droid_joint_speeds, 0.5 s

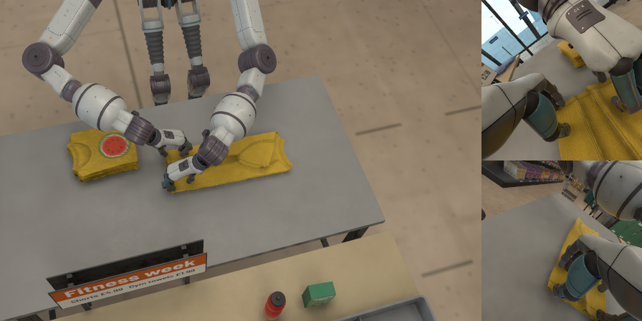R joints 81 48 -68 95 97 -64 -55, 684 -154 31, 1 0 -100, -1 100 0, 42, tips 21 27 153, 30 89 154, 6 89 154. L joints 85 5 -56 57 77 -72 -53, 820 -155 30, 0 1 -100, 0 100 1, 42, tips 21 -27 153, 30 -89 155, 6 -89 154. Torso joints 460. Base. Camera 1715 -312 1795, -46 20 -87, 27 96 7

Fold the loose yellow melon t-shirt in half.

[-0.01, 0.00, 0.00, -0.01, 0.00, 0.01, -0.01, 0.65, 0.000, 0.000, 0.000, 0.000, 0.000, 0.000, 0.000, 0.000, 0.000, 0.00, 0.00, 0.00, 0.00, 0.00, 0.00, 0.00, 0.65, 0.000, 0.000, 0.000, 0.000, 0.000, 0.000, 0.000, 0.000, 0.000, 0.000, 0.000, 0.000, 0.000]
